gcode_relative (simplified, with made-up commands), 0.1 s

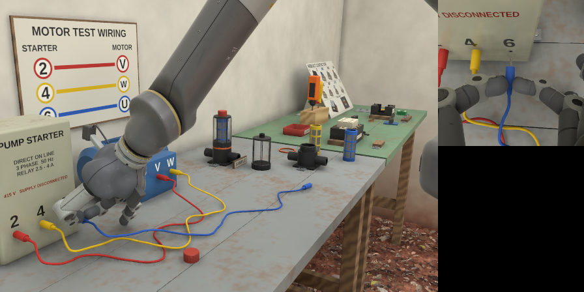R 663 411 53, 63 17 -75, 14 -99 -10, 5, tips 0 -16 158, 30 94 177, 0 12 161, -30 93 176. Base. Camera 21 794 372, 62 -75 -25, -77 -64 1

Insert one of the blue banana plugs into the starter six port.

G91 G1 X2.7 Y0.7 Z0.1 A0.0 B0.0 C0.0 S0.0
